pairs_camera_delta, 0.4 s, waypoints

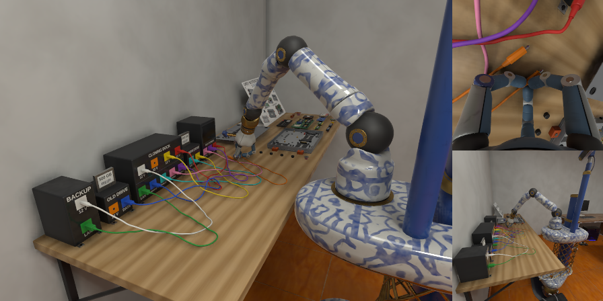R 65 26 1360, -16 74 66, 53 -50 69, 6, tips 0 -11 132, 9 5 130, -9 6 132. Base. Camera 494, -4 -94 -34

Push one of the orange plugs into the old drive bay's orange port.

position x=-1 y=-15 z=-6 grip=-4 thumb thumb_x=+0 thumb_y=+2 thumb_z=-1 index index_x=+0 index_y=+0 index_z=+1 middle middle_x=+2 middle_y=-3 middle_z=-1 | base forward=+0 left=+0 turn_left=+0.0
